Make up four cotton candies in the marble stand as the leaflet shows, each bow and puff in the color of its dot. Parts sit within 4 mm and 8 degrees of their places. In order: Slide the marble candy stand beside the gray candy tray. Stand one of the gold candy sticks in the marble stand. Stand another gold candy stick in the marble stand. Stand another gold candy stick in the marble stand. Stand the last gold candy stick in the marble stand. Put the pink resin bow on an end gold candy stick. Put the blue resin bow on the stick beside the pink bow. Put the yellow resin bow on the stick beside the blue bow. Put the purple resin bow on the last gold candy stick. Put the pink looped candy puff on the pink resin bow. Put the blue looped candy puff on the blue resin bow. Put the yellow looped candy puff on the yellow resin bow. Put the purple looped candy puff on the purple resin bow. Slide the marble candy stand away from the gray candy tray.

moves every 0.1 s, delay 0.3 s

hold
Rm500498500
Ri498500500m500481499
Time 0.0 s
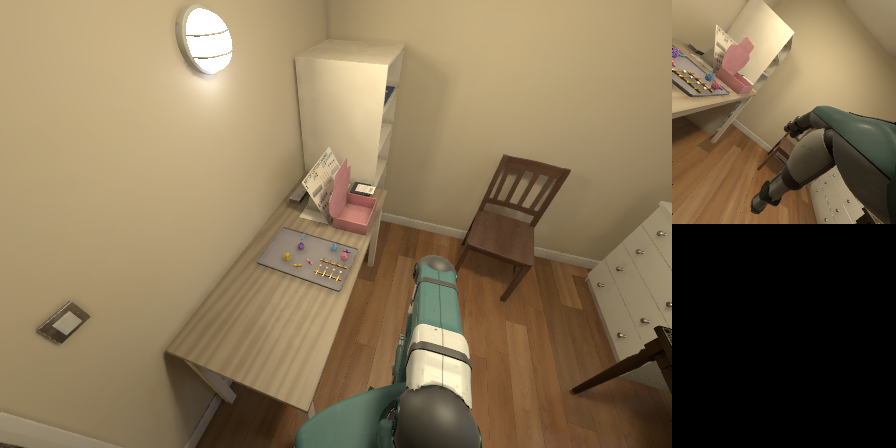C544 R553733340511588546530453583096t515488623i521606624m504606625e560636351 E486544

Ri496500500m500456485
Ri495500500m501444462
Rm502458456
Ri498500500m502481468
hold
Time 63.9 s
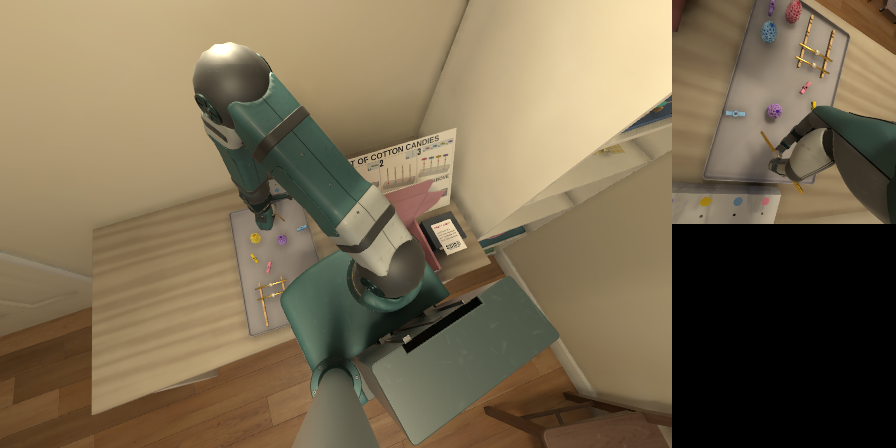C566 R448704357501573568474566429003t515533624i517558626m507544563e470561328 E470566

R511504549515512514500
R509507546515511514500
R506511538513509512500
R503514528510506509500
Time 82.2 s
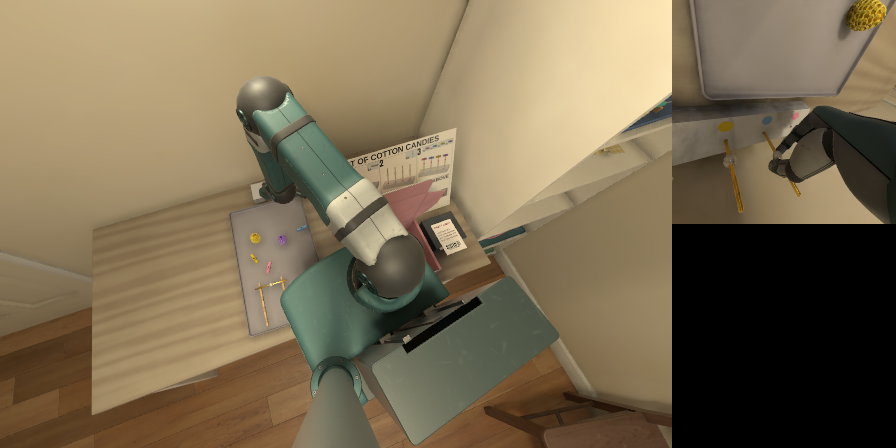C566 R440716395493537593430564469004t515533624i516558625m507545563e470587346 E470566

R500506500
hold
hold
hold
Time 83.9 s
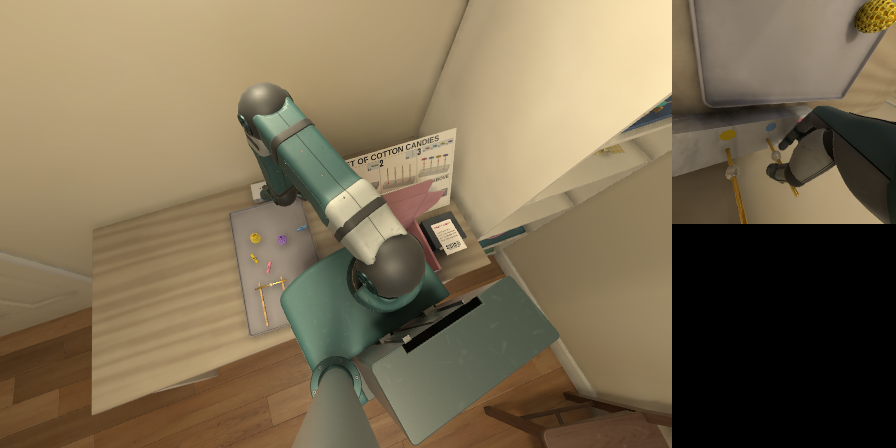C566 R440719395493537593430564469015t515526624i515568626m507544570e470591347 E470566

R502499496
R505498490m500500502
R507497481498498498500
R508496472495495493500
R507495465491493488500
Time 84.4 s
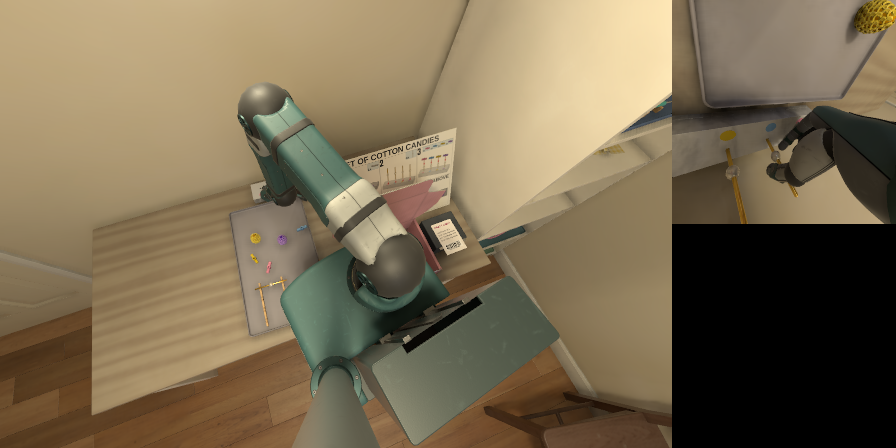C566 R441719394493537593430564469014t515526624i515567626m506544573e470591347 E470566

R505495460488491484500
R503494458487489482500
R500494457487487482500
R498494456487487482500
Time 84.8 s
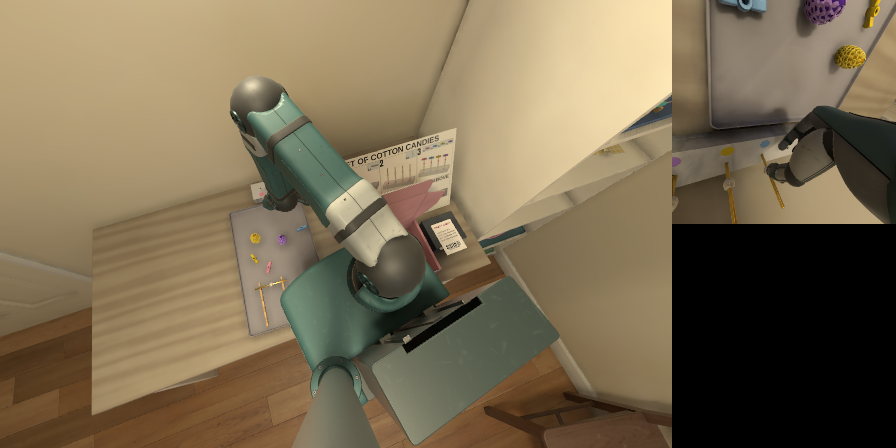C566 R444717383491545589439568460014t515526624i515567626m506544574e468584343 E470566

R495494455487486482500
R493494455488485482500
R491494454488485483500
R490495453489485483500
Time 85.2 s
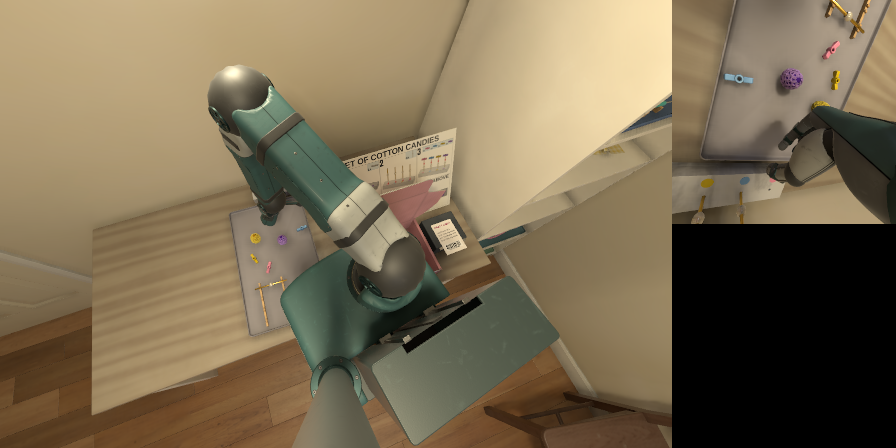C566 R444716363490563577467571437014t515526624i515567626m506544574e465574334 E470566

R491495452490484483500
R492495451491483483500
R494495451492482482500
R496496453492482482500
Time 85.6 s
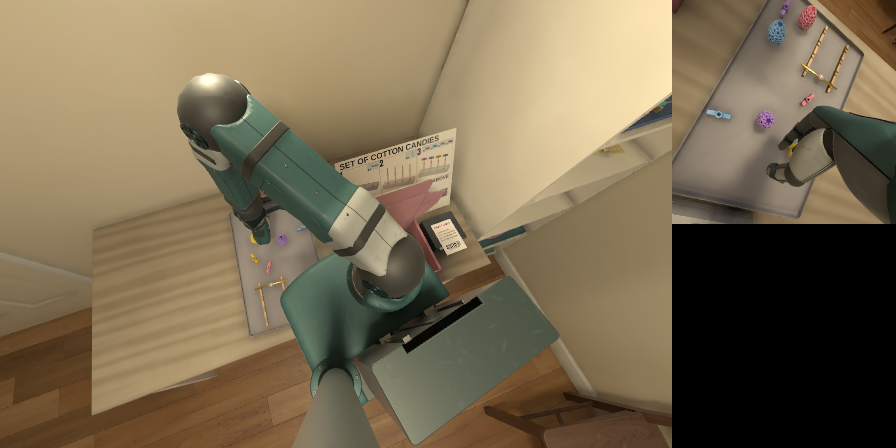C566 R442714343492577563501563422014t515526624i515567626m506544574e460569322 E470566

R497498454493481481500
R499499456493480481500
R502501459493480481500
R504504464492479480500
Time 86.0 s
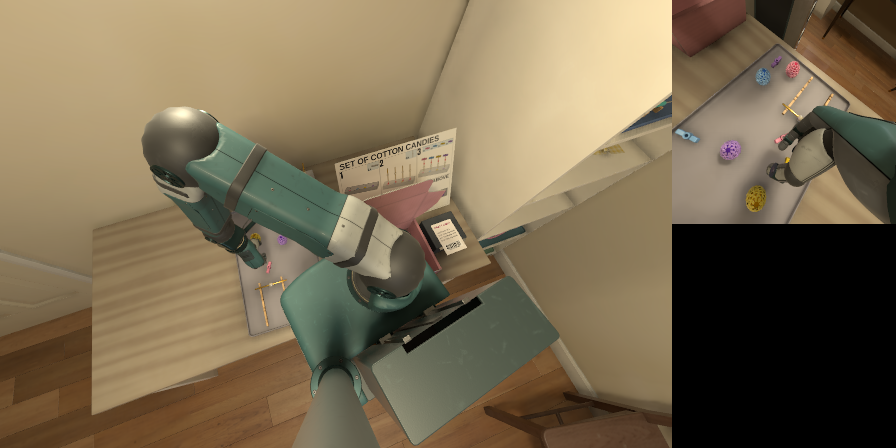C566 R439712321498586552537549421014t515526624i515567626m506544574e453570307 E470566

R504507468491479480500
R504510476492482482500
R504514485492487485500
R504516494494492491500
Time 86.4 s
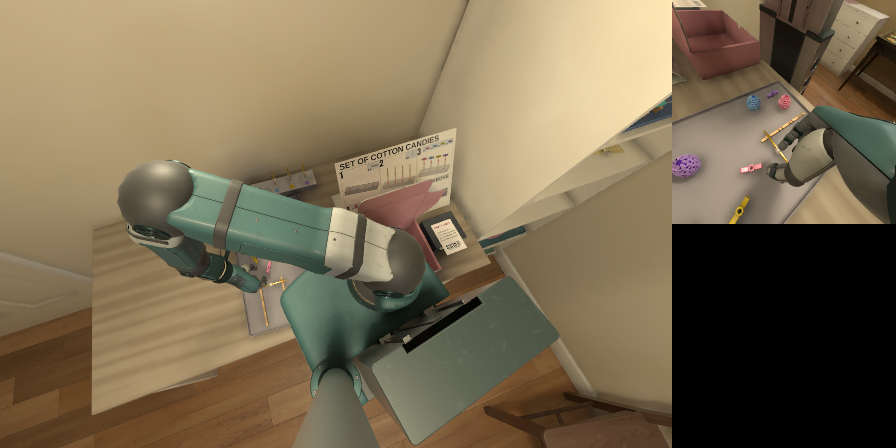C566 R441712302510590543571525434014t515526624i515567626m506544574e446578292 E470566

R504517502497498496500
R504512505
R502505503
R500501501
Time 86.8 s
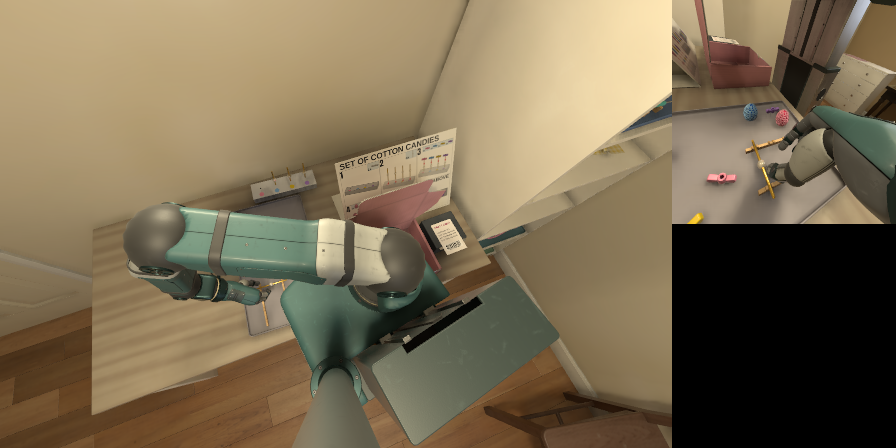C566 R443718294521591537586501449014t515526624i515567626m506544574e441591286 E470566

hold
hold
R502506503500501501500
R505512506500502500500
